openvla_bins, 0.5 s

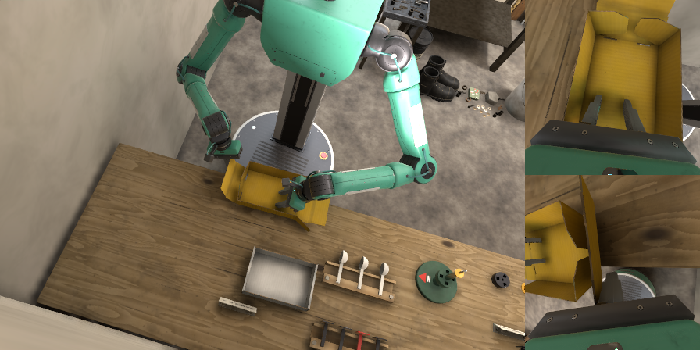R -111 -25 1403, 21 66 72, -96 -2 29, 0. L 65 85 1370, -57 24 79, 26 -86 45, 40. Base. Camera 2097, 9 -43 -90

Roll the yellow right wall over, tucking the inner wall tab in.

153 139 76 134 87 164 0 128 128 128 128 128 128 94 128 128 128
